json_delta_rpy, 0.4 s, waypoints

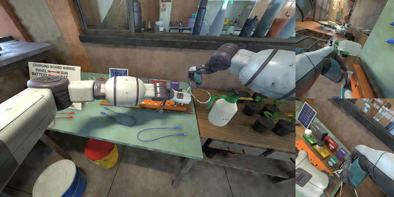R 815 -182 191, 0 0 -100, 95 30 0, 0, tips 24 48 134, 28 64 136, 9 56 80. L 791 -149 85, 65 -23 -73, 8 97 -23, 0, tips 19 -49 152, 24 -69 156, 9 -56 79. Base. Camera 231 12 574, 75 10 -66, 14 -99 0

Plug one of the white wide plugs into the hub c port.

{"right": {"position": {"x": 1.2, "y": -0.2, "z": -0.7}, "rotation": {"roll": 0.0, "pitch": 0.1, "yaw": 0.0}, "thumb": {"thumb_x": 0.8, "thumb_y": 5.3, "thumb_z": -2.5}, "index": {"index_x": 1.0, "index_y": -5.0, "index_z": -3.0}, "middle": {"middle_x": 0.0, "middle_y": -0.8, "middle_z": 0.7}}, "left": {"position": {"x": 1.1, "y": 2.3, "z": -12.6}, "rotation": {"roll": -1.1, "pitch": 0.5, "yaw": 0.0}, "thumb": {"thumb_x": 3.7, "thumb_y": -10.9, "thumb_z": -3.5}, "index": {"index_x": 2.3, "index_y": 15.4, "index_z": -5.2}, "middle": {"middle_x": 0.0, "middle_y": 0.0, "middle_z": -0.1}}}
